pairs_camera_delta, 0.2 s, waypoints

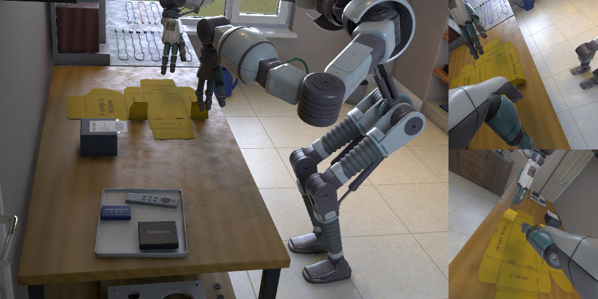R -205 -337 2165, -9 83 55, -5 54 -84, 35, tips 72 128 91, 38 177 120, 6 189 126. L -36 -153 1846, 11 99 4, 41 -1 -91, 117, tips 22 10 153, 30 -126 155, 6 -128 154. Base. Camera 1633, 9 -87 -48

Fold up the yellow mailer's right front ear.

R: position x=+9 y=-34 z=+84 rotation rx=+7.8 ry=-0.1 rz=-0.4 grip=+1 thumb thumb_x=+1 thumb_y=+0 thumb_z=+1 index index_x=+0 index_y=-1 index_z=+0 middle middle_x=+0 middle_y=-1 middle_z=+1 | L: position x=-40 y=-22 z=+33 rotation rx=+3.9 ry=-1.0 rz=+1.7 grip=-11 thumb thumb_x=+0 thumb_y=-5 thumb_z=+0 index index_x=+0 index_y=+5 index_z=+0 middle middle_x=+0 middle_y=+7 middle_z=+0 | base forward=+0 left=+0 turn_left=+0.0
